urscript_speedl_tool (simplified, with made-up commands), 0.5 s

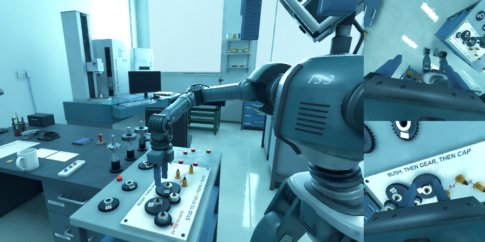R -74 387 635, 0 100 -1, 35 1 94, 43. L 93 -46 203, 0 100 0, -15 0 99, 110. Base. Camera 445, 0 26 97, 100 0 0

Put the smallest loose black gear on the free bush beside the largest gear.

right: speedl(in_tool([0.216, -0.018, 0.000, 0.00, 0.01, -0.10]), a=5)
right: rq_move(154)
left: speedl(in_tool([0.000, 0.000, 0.000, 0.00, 0.00, 0.00]), a=5)
left: rq_move(0)
set_base([0.000, 0.000, 0.000])
